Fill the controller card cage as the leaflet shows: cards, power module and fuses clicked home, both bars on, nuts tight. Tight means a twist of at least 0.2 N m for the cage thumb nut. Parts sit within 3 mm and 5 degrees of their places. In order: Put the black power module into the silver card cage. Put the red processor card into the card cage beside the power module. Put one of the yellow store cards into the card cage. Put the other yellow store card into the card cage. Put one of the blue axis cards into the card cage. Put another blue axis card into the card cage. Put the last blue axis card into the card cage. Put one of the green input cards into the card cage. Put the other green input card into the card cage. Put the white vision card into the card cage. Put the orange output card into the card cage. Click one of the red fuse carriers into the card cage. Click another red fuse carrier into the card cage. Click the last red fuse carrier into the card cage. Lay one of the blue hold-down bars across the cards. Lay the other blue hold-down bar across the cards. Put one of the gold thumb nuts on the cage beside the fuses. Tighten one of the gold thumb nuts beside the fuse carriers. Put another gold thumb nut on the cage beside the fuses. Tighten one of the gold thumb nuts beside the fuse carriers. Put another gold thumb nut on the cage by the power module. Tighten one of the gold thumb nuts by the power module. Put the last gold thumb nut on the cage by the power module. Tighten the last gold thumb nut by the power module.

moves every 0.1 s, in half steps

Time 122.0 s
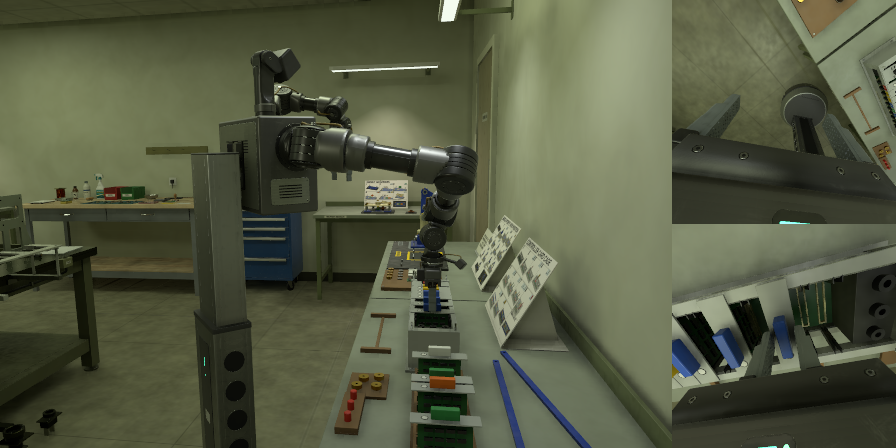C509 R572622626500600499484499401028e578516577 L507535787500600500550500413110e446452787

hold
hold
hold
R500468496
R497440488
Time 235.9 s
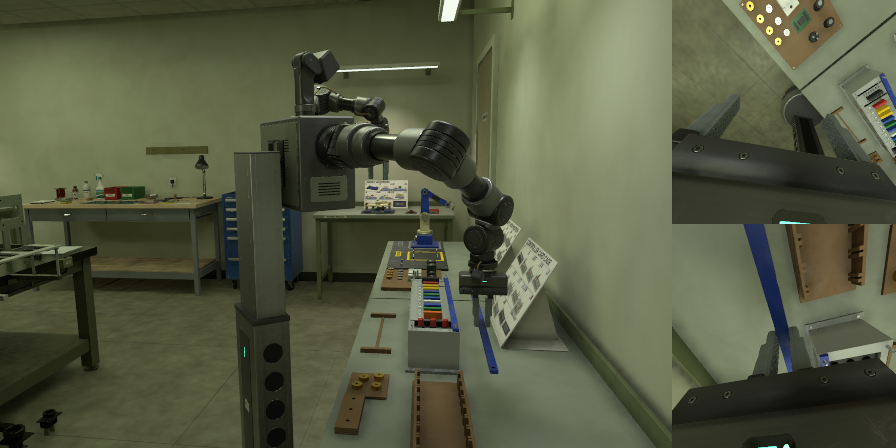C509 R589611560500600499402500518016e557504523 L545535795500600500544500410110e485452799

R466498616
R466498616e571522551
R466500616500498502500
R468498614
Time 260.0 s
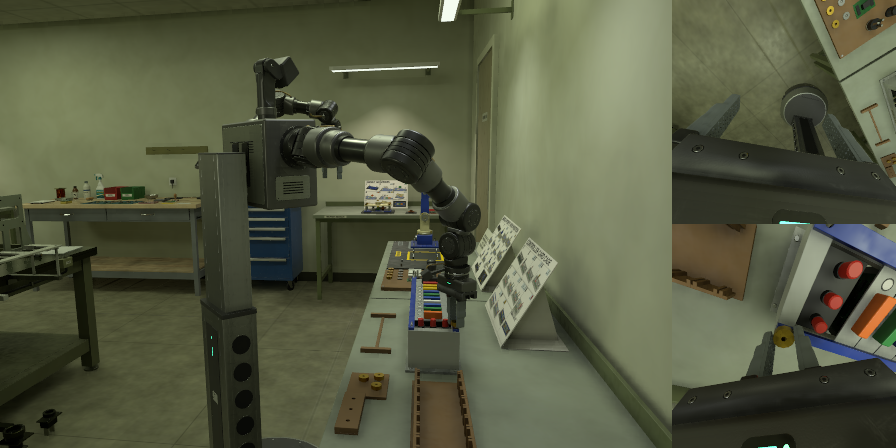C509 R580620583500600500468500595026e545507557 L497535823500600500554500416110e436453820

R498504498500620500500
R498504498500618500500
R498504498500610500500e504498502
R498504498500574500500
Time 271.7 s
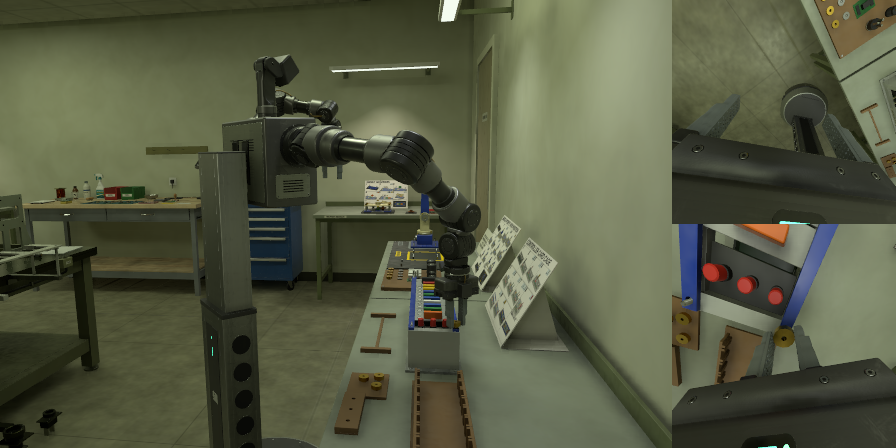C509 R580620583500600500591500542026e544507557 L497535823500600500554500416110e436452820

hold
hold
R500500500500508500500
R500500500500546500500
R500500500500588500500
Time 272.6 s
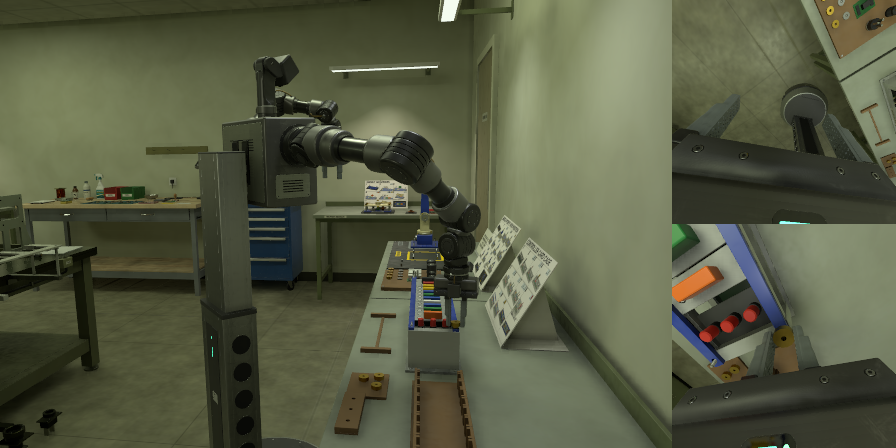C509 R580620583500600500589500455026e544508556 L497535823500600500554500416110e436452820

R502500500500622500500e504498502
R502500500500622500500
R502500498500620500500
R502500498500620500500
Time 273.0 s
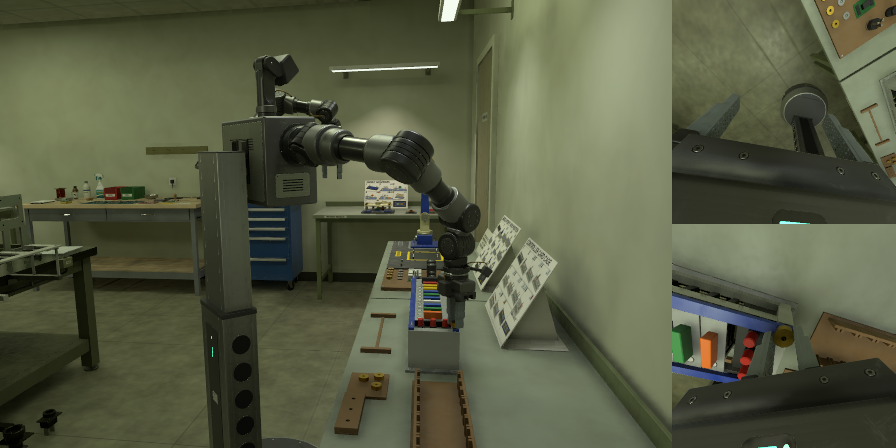C509 R580620583500600500527500404026e544507557 L497535823500600500554500416110e436452820

R502500498500620500500
R502500498500620500500
R502500498500620500500
R502500498500620500500
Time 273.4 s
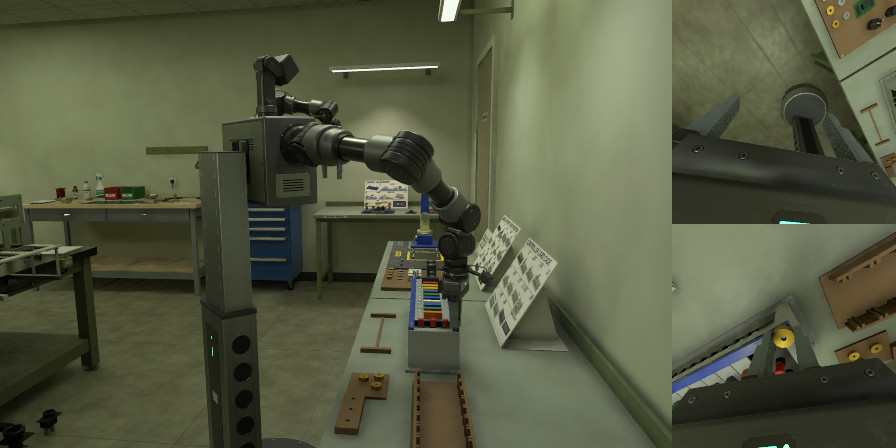C509 R580620583500600500448500415026e544508557 L497535823500600500554500416110e436452820

R502500496500622500500
R502500496500622500500
R502500496500620500500
R502500496498620500500
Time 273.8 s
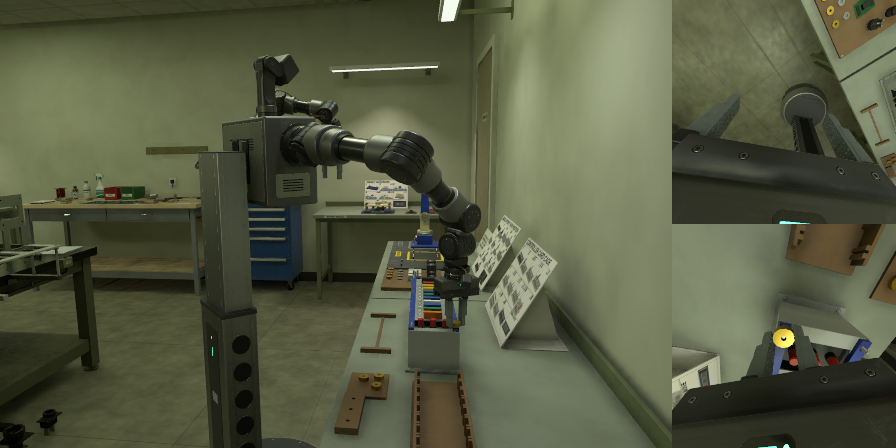C509 R580620583500600501402500481026e544508557 L497535823500600500554500416110e436452820

R502500496498620500500
R500500496498620500500
R500500496500620500500
R500500496500620500500
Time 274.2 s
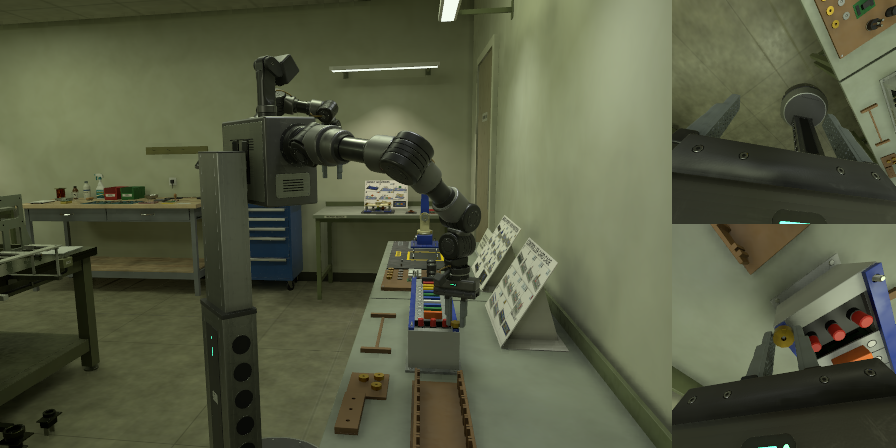C509 R580620583500600500419500559026e544508557 L497535823500600500554500416110e436452820

R500500496500620500500
R500500496500622502500
R498500496500620502500e504500500
R498500496500622502500
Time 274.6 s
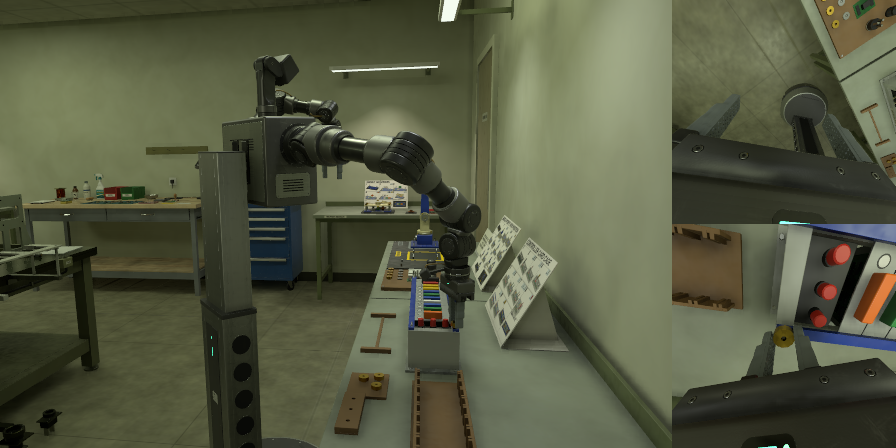C509 R580620583500600500488500599026e544508557 L497535823500600500554500416110e436452820

R498500498500620500500
R498500498500612500500
R498500498500574500500
hold
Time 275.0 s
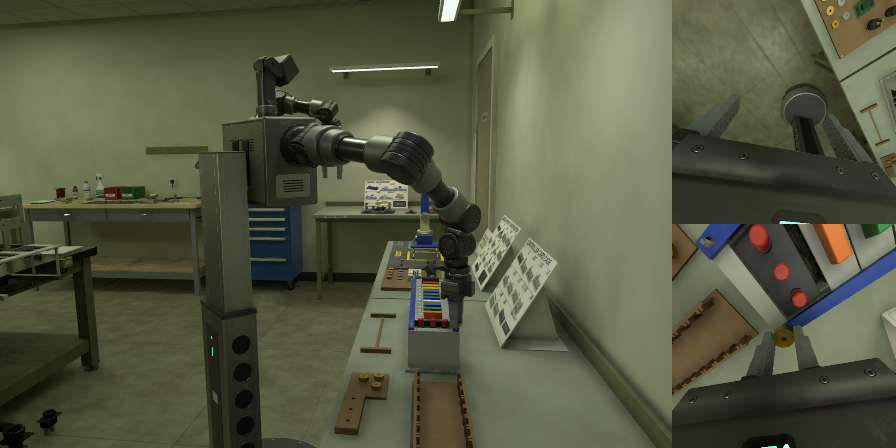C509 R580620583500600500557500582026e544508556 L497535823500600500554500416110e436452820

hold
hold
R498500498500500500510
R498500498500500500508
hold
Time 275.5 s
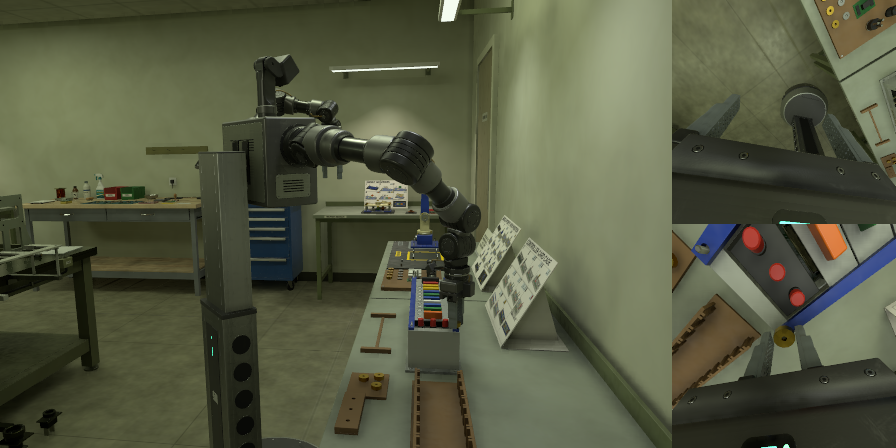C509 R580620582500600500559500581036e544508556 L497535823500600500554500416110e436452820

hold
R500500502500492500500
R500500502500454500500
R500500502500412500500
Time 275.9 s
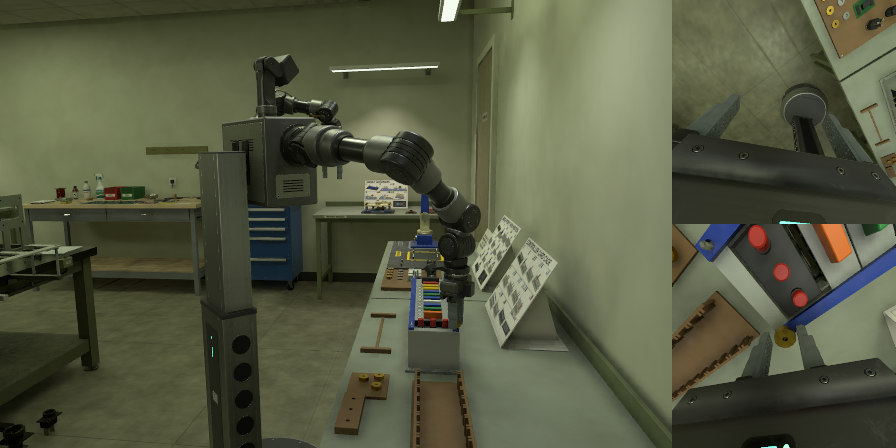C509 R580620582500600500550500587034e544508556 L497535823500600500554500416110e436452820

R500500500500386500500
R500500500500380500500
R500500500500380500500
R500500500500382500500
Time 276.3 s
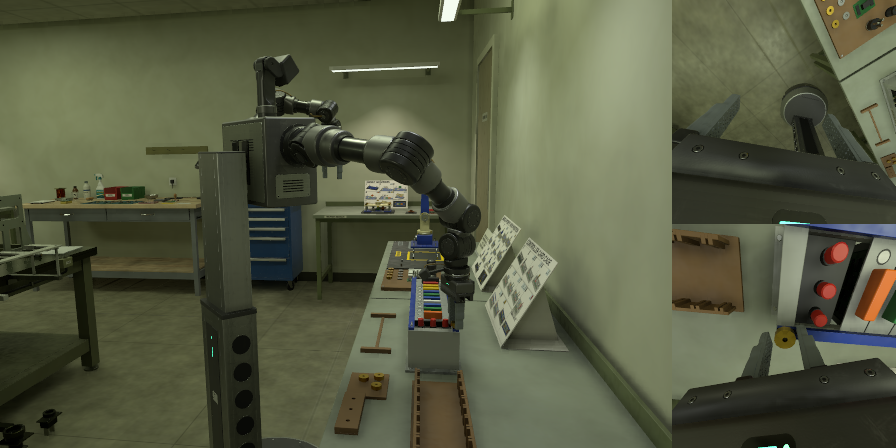C509 R580620583500600500473500596034e544508556 L497535823500600500554500416110e436452820

R500500500500380500500
R500498500500380500500
R500498500500380500500
R500500500500380498500
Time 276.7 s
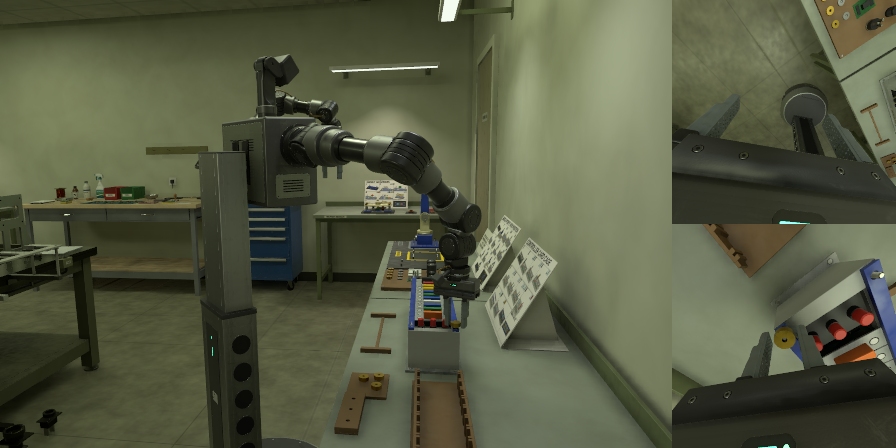C509 R580620583500600500411500545034e544508556 L497535823500600500554500416110e436452820

R500500500500382498500
R500500500500380500500
R500500500500380500500
R500500500500380500500
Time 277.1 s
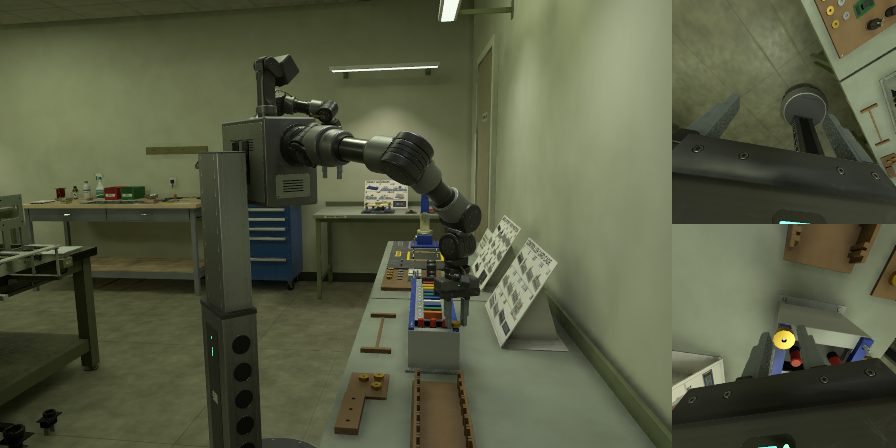C509 R580620583500600500406500466034e544508557 L497535823500600500554500416110e436452820

R500500500500380498500
R500500500500380498500
R500500500500382500500
R500498500500380500500
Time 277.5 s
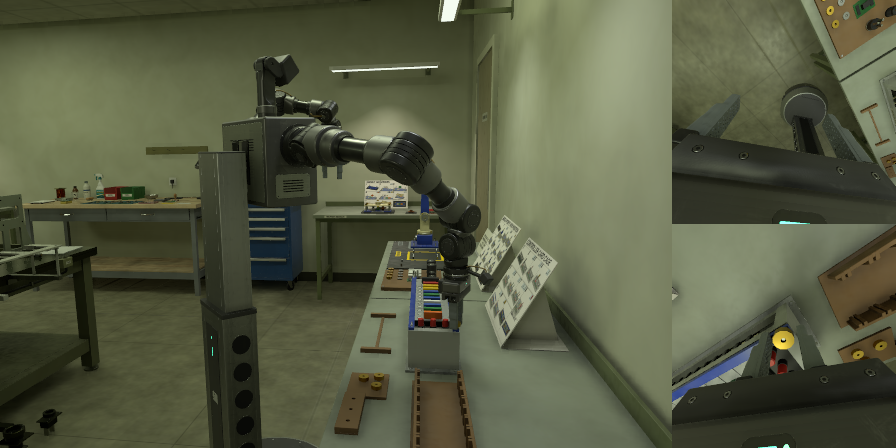C509 R580620582500600500461500408034e544508556 L497535823500600500554500416110e436452820

R500498500500380500500
R500500500500380500500
R500500500500380500500
R500500500500380500500
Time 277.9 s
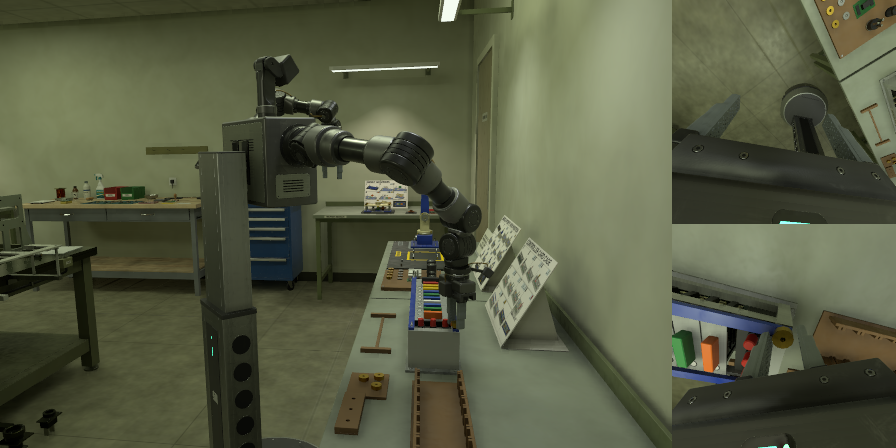C509 R580620582500600500541500409034e544508557 L497535823500600500554500416110e436452820

R500500500500380498500
R498500500500380500500
R498500500500380500500
R500500500500382500500
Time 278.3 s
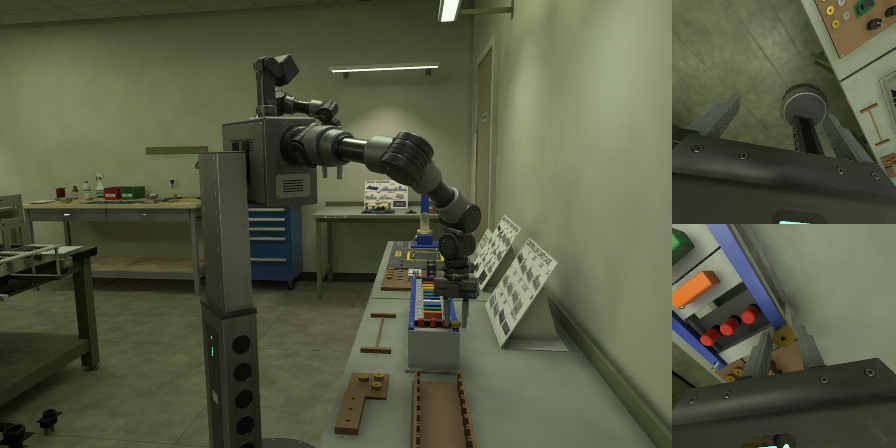C509 R580620582500600500595500468034e544508556 L497535823500600500554500416110e436452820

R500500500500380500500
R500498500500388500500
R500500500500426500500
R500500500
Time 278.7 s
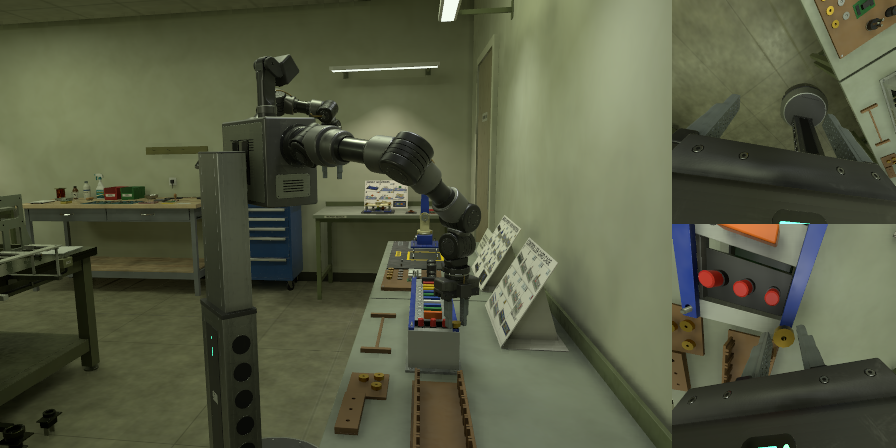C509 R580620582500600500592500538034e544508556 L497535823500600500554500416110e436452820

hold
R498500500500500500467
hold
hold
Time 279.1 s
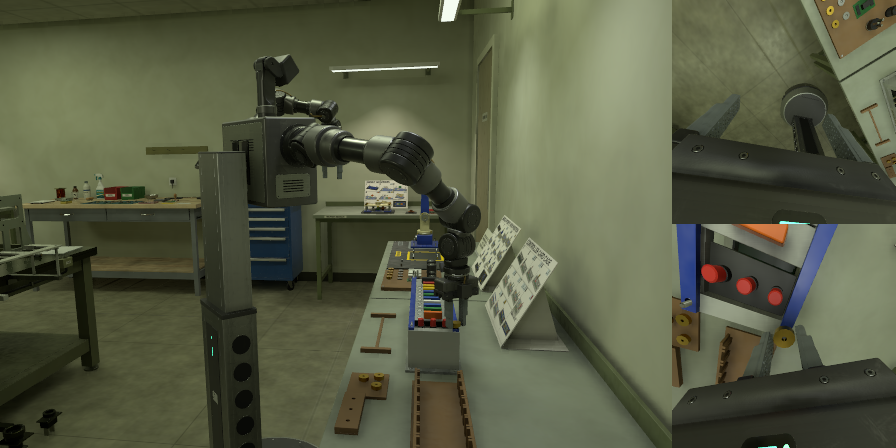C509 R580620583500600500591500541027e544508556 L497535823500600500554500416110e436452820

hold
R500498500500508502500
R500498500500546502500
R500500500500588500500
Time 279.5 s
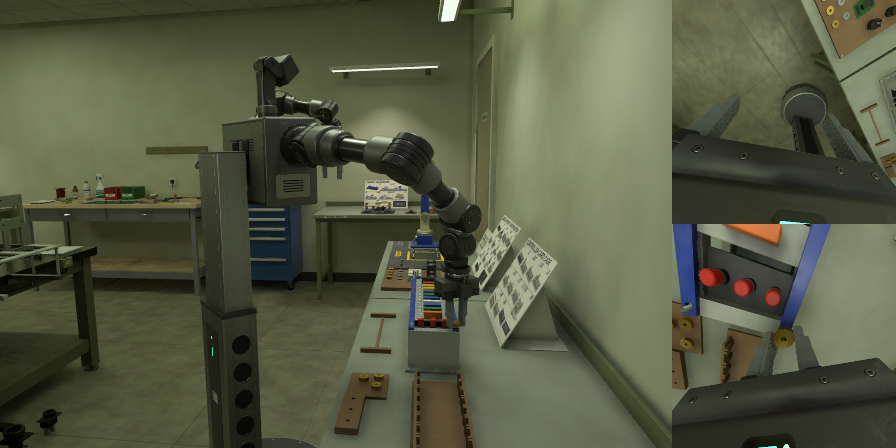C509 R580620583500600500595500530026e544508557 L497535823500600500554500416110e436452820

R500500500500614500500
R500500500500620500500
R500500500500622500500
R500500500500620500500
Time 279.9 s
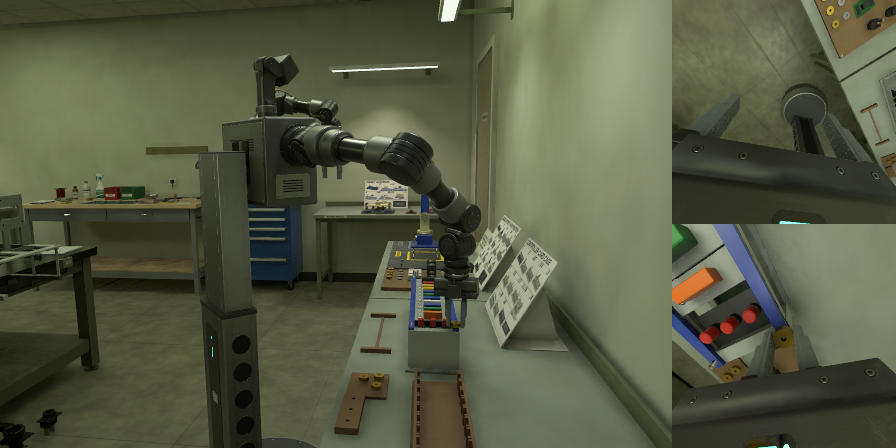C509 R580620583500600500588500453026e544508556 L497535823500600500554500416110e436452820

R500500500500620500500
R502500498500620500500
R502500498500620500500
R502500498500620500500
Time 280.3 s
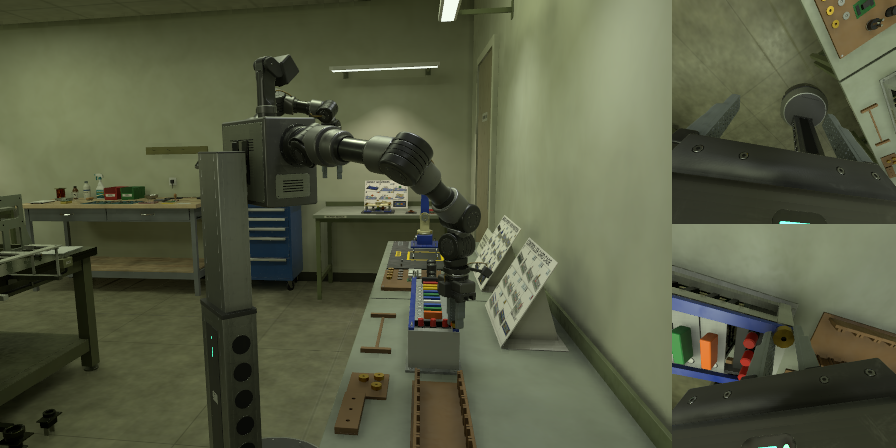C509 R580620583500600500526500403026e544508556 L497535823500600500554500416110e436452820

R502500498500620500500
R502500498500620500500e504496502
R502500498500620500500
R502500498500620500500
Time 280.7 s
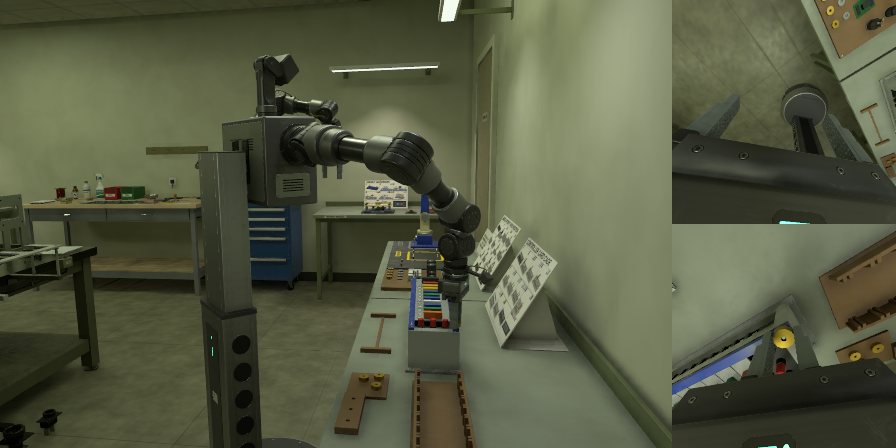C509 R580620583500600500447500415026e544508557 L497535823500600500554500416110e436452820

R502500496500622500500
R502500496500622500500
R502500496500622500500
R500500496500620500500
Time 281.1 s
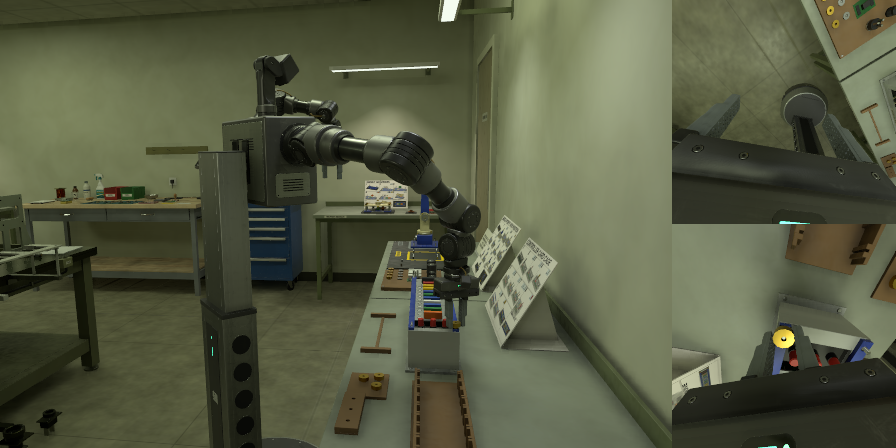C509 R580620583500600500402500482026e544508557 L497535823500600500554500416110e436452821

R500500496498620500500
R500500496498620502500
R500500496500620502500
R500500496500620500500
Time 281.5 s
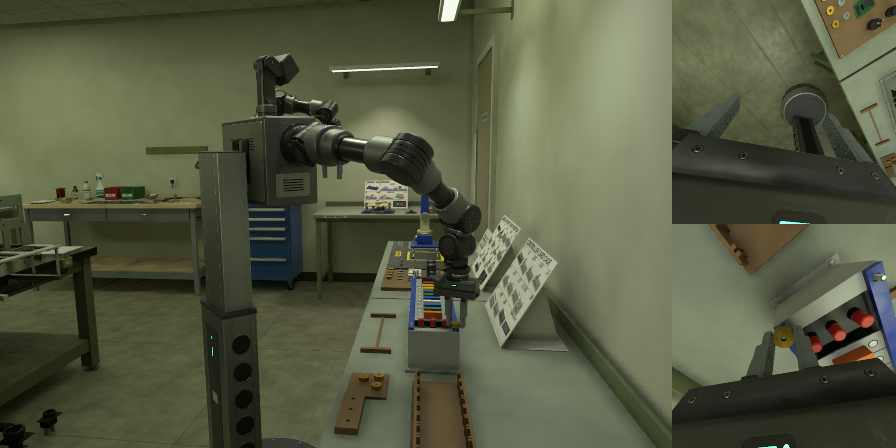C509 R580620583500600500420500559026e544508557 L497535823500600500554500416110e436452820

R500500496500622500500
R498500496500622500500
R498500496500620500500
R498500498500618502500
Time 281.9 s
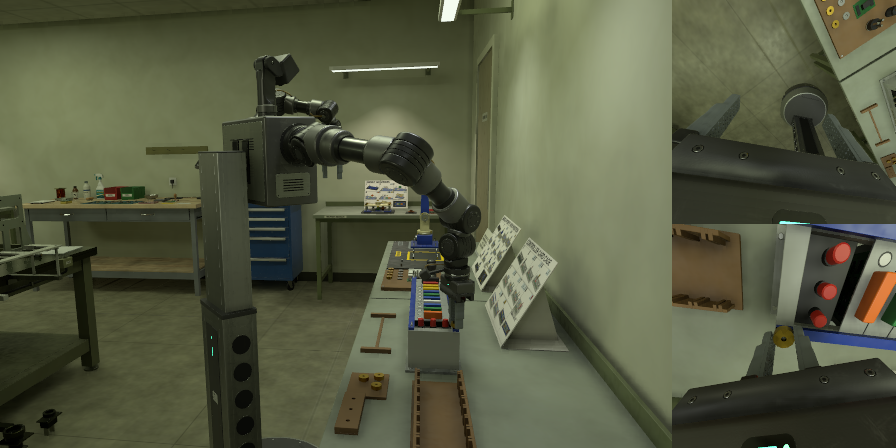C509 R580620583500600500490500599026e544508556 L497535823500600500554500416110e436452820

R498500498500620502500
R498500498500612500500
R498500498500574500500
R498498498500532500500
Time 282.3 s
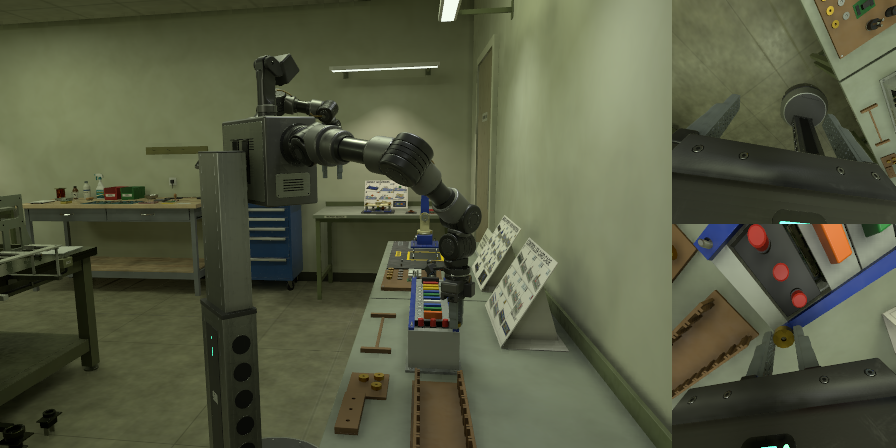C509 R580620583500600500557500582026e544509556 L497535823500600500554500416110e436452821

hold
hold
R498498498500500500510
R498498498500500500508
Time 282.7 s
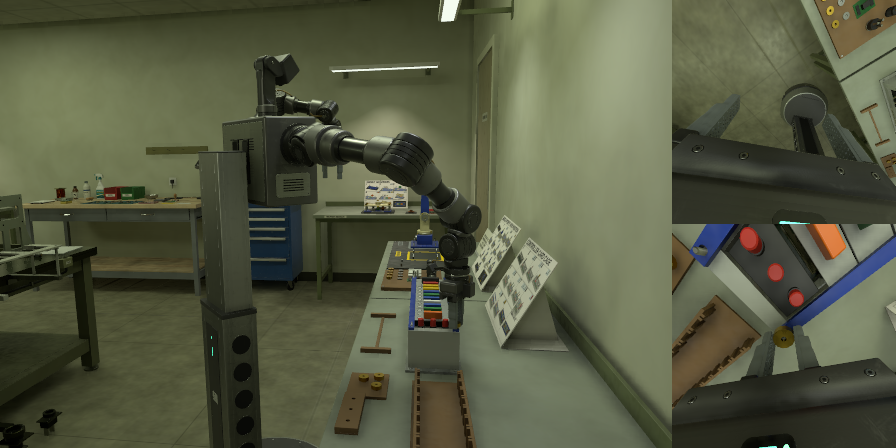C509 R580620583500600500560500580027e544509556 L497535823500600500554500416110e436452820

hold
hold
R500500502500492500500
R500502502500456500500
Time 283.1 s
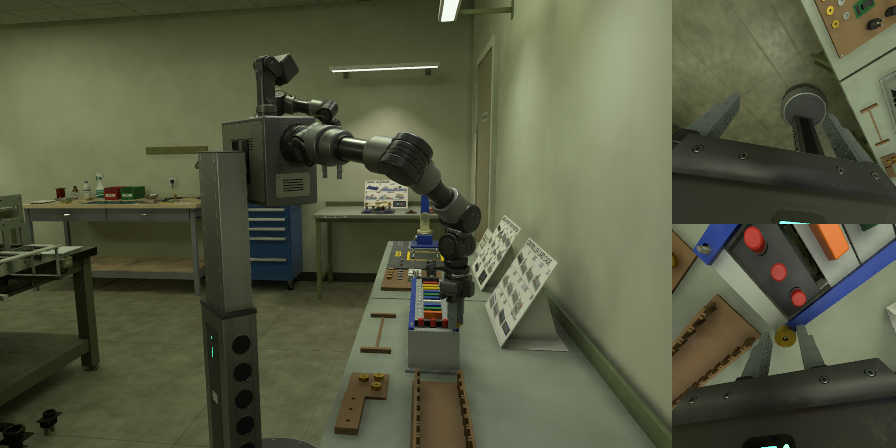C509 R580620582500600500557500582034e543508556 L497535822500600500554500416110e436452820

R500500502500414500500
R500500500500390500500
R500500500500386500500
R500500500500386500500
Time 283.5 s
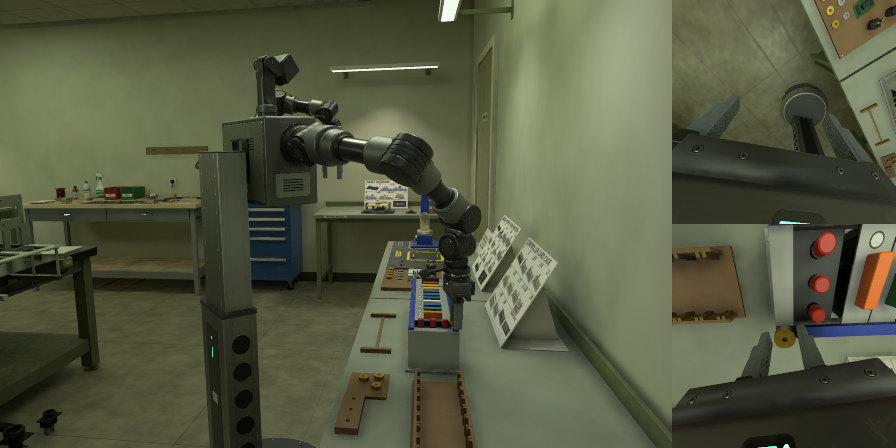C509 R580620583500600500487500599034e543509556 L497535823500600500554500416110e436452821

R500500500500386500500
R500500500500386500500
R500500500500386500500
R498500500500386500500
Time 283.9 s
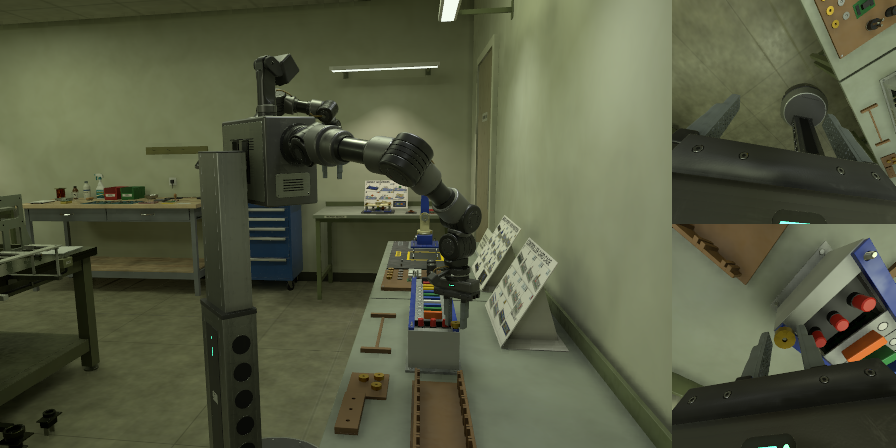C509 R580620583500600500421500561034e544509556 L497535823500600500554500416110e436452821

R498498500500386500500
R500498500500386500500
R500500500500384500500
R500500500500386500500
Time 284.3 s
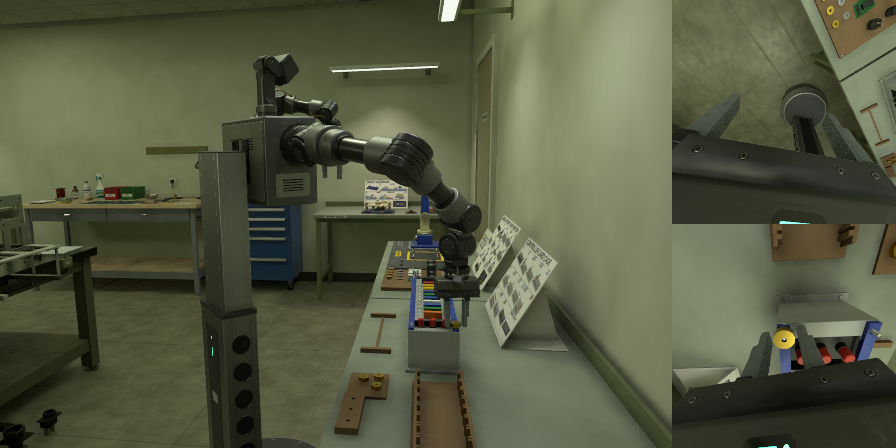C509 R580620583500600500401500487034e544509556 L497535823500600500554500416110e436452821

R500500500500386500500
R500500500500386498500
R500500500500386498500
R498500498500386500500
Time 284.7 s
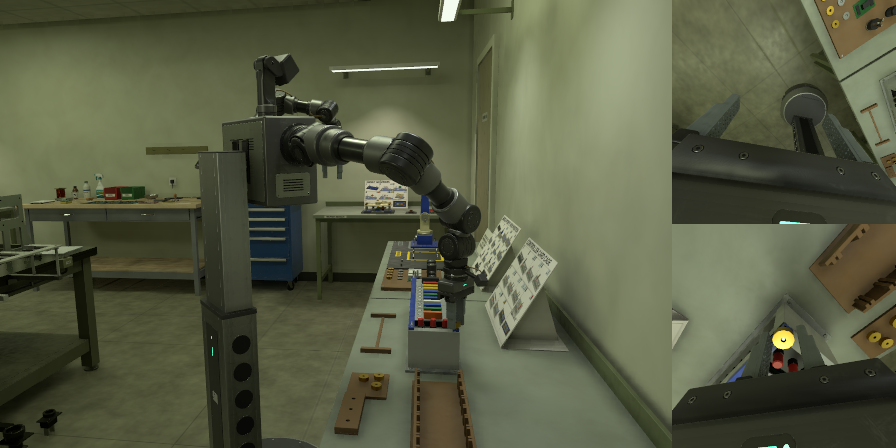C509 R580620583500600500439500421034e543508556 L497535823500600500554500416110e436452821

R500500500500386500500
R500500500500386500500
R500500500500386500500
R500500500500386500500
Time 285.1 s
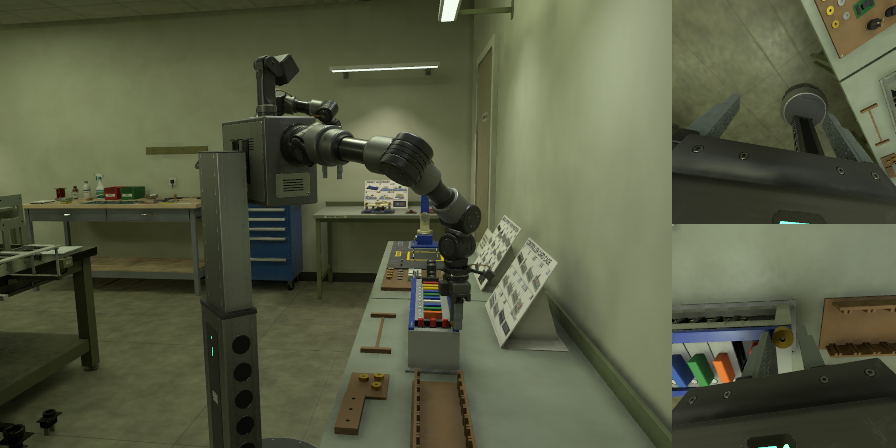C509 R580620582500600500512500401034e543509556 L497535823500600500554500416110e436452820

R500500500500386500500
R500498500500384500500
R500498500500392500500
R500500500500430500500
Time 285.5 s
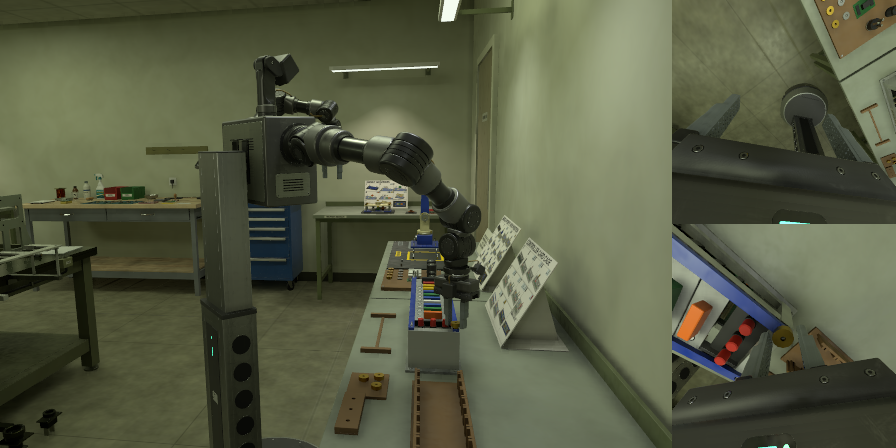C509 R580620582500600500576500435034e544508556 L497535823500600500554500416110e436452820

hold
R500500500500494500500
R500500500500500500466
hold
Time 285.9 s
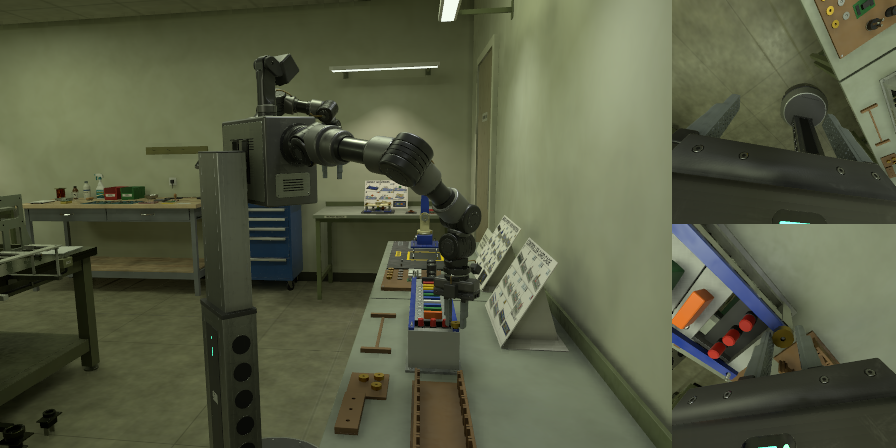C509 R580620583500600500580500441027e544509556 L497535823500600500554500416110e436452820

hold
hold
R500498500500508500500
R500498500500544500500
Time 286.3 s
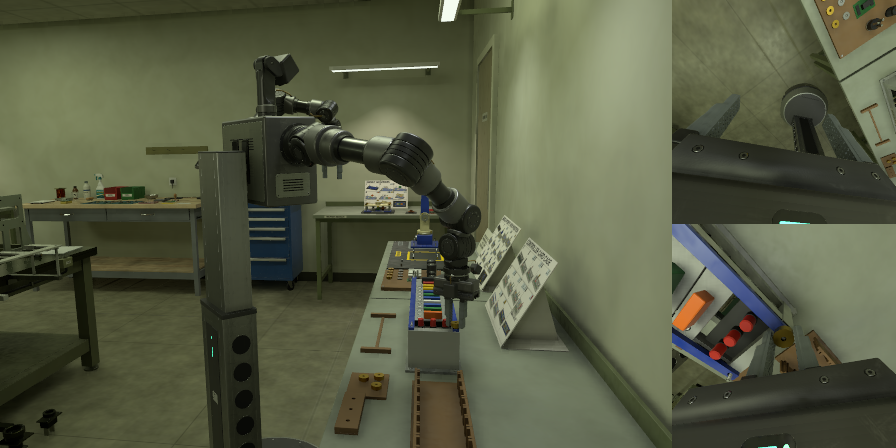C509 R580620583500600500578500437026e544509556 L497535823500600500554500416110e436452820

R500500500500584500500
R500500500500608500500
R502500500500614500500
R502500498500616500500
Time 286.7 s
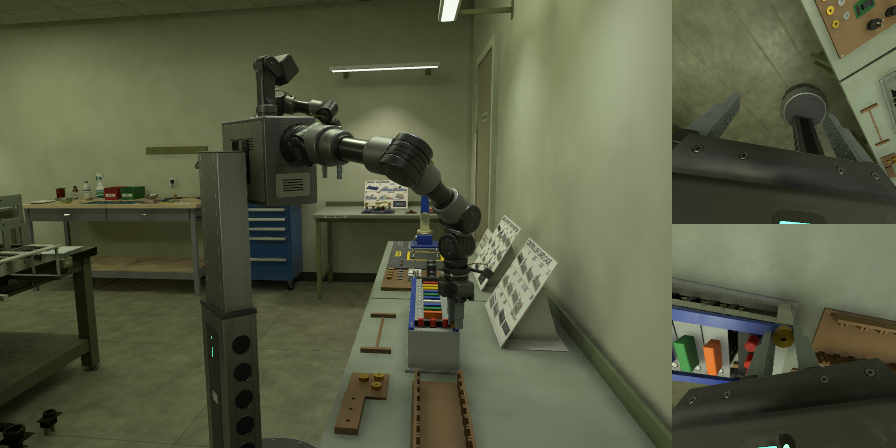C509 R580620583500600500517500401026e543509556 L497535823500600500554500416110e436452820

R502500498500614500500
R502500498500614500500
R502498498500614500500
R502498498500614500500
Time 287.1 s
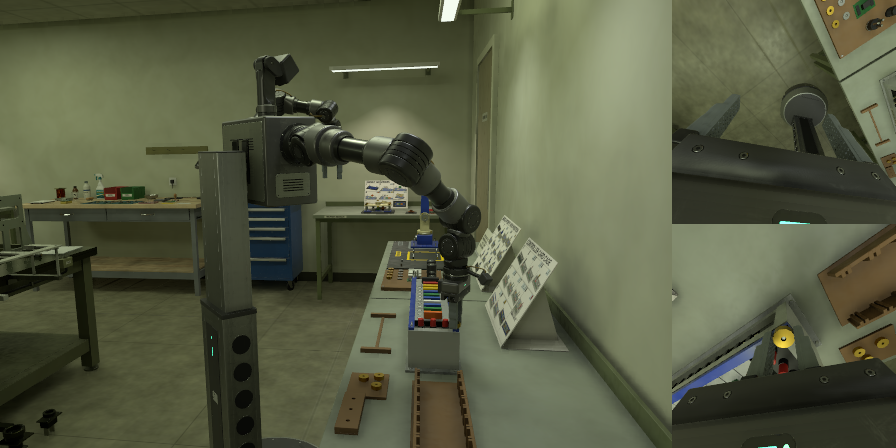C509 R580620583500600500442500418026e543509556 L497535823500600500554500416110e436452820

R502500496500614500500
R502500496498616500500
R502500496498616500500
R500500496498614500500
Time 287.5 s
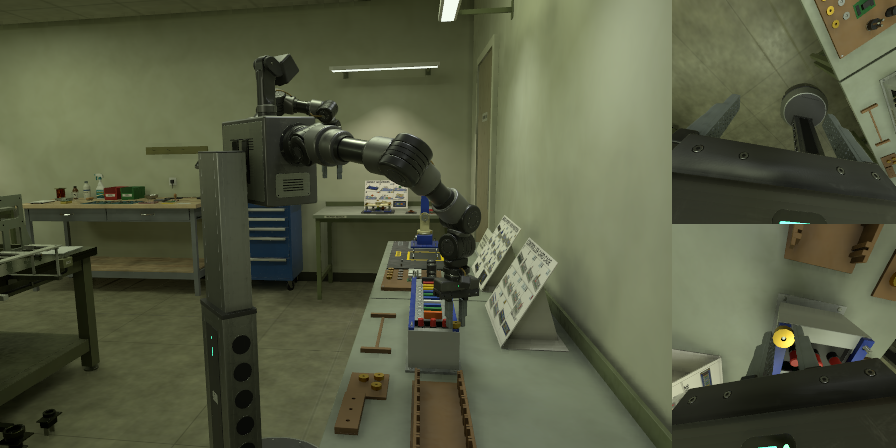C509 R580620583500600500401500484026e543509556 L497535823500600500554500416110e436452820

R500500496498614500500
R500500496500614500500
R500500496500616500500
R498500496500616500500
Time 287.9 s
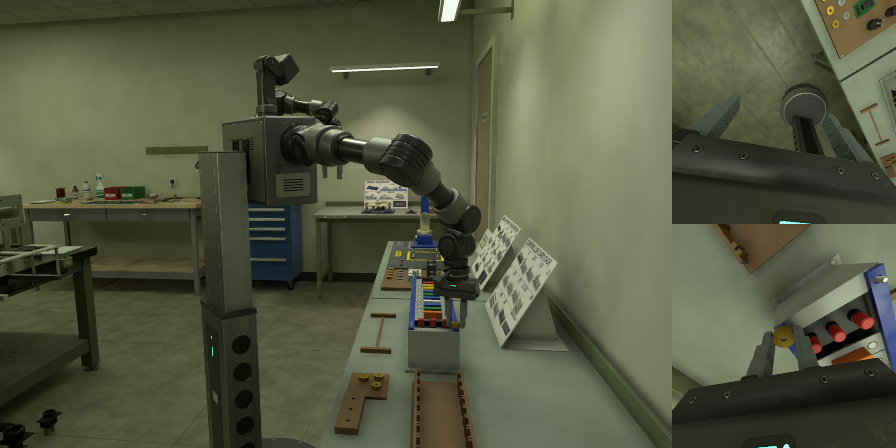C509 R580620583500600500418500558026e543509556 L497535823500600500554500416110e436452821

R498500496500612502500
R500500500500492500500
hold
hold
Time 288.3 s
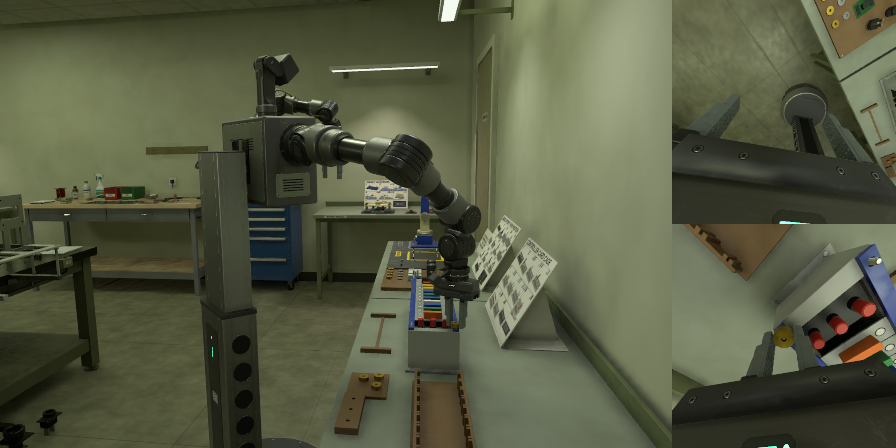C509 R580620583501600500422500563026e543509556 L497535822500600500554500416110e436452821

hold
hold
R500500500500520500500
R500500500500540500500
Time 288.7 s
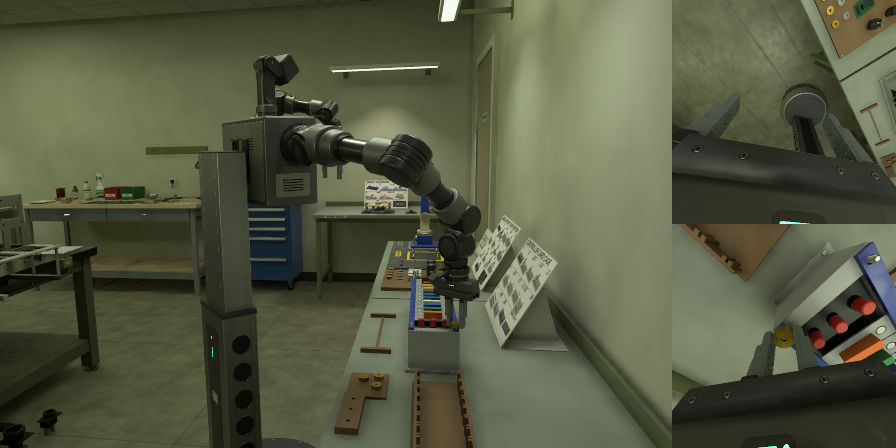C509 R580620583501600500427500568025e543509556 L497535823500600500554500416110e436452821

R500500500500552500500
R500500500500550500500
R500500500500536500500
hold
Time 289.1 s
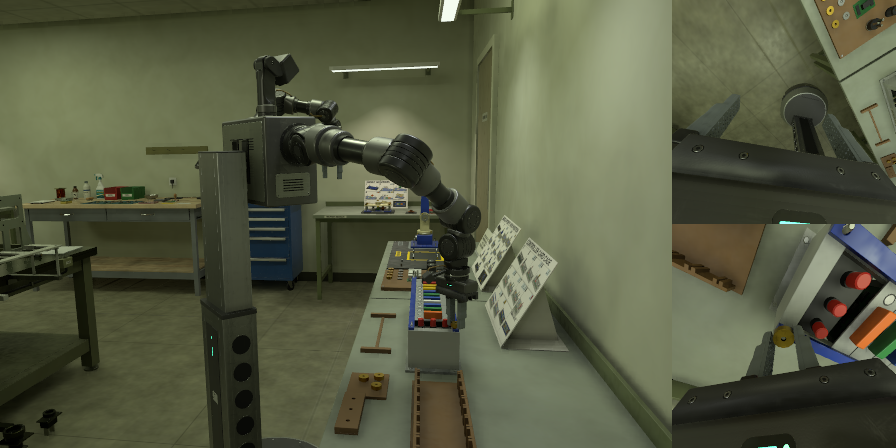C509 R580620583501600500448500586026e543509556 L497535823500600500554500416110e436452820

hold
hold
R498500500500514500500
R498500500500528500500
